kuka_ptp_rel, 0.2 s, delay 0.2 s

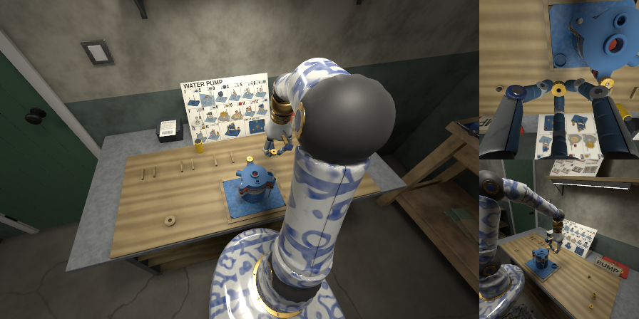R joints 9 9 -9 111 2 59 -75, 438 -112 190, 2 -1 -100, 55 83 1, 19, tips 0 -19 147, 16 9 146, -13 7 145. Torso joints 523. Base. Camera 14 131 703, 62 -17 -77, -26 -97 0

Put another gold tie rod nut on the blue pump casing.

PTP_REL {A1 -3.28, A2 -5.38, A3 3.32, A4 3.89, A5 -0.41, A6 1.49, A7 -6.44}
GRIP(3.8)
SET_index({index_x -0.4, index_y -1.0, index_z 0.0})
